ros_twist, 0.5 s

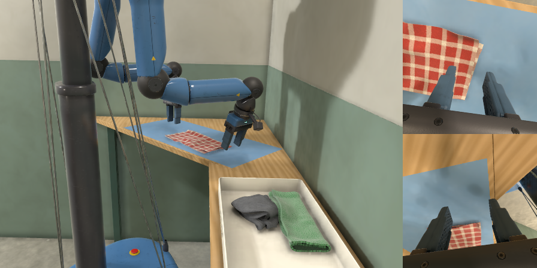R 378 -196 872, -11 33 -94, -95 -32 0, 57. L 299 202 874, 0 0 -100, -32 95 0, 42. Base. Camera -195 -1195 1241, 40 87 -28, 91 -41 2

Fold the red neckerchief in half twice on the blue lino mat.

right_twist: {linear: {x: 0.000, y: 0.000, z: 0.000}, angular: {x: 0.00, y: 0.00, z: 0.00}}
right_gripper: {position: 0.057}
left_twist: {linear: {x: 0.040, y: 0.010, z: -0.107}, angular: {x: -0.28, y: -0.08, z: -0.13}}
left_gripper: {position: 0.051}
cmd_vel: {linear: {x: 0.000, y: 0.000}, angular: {z: 0.000}}
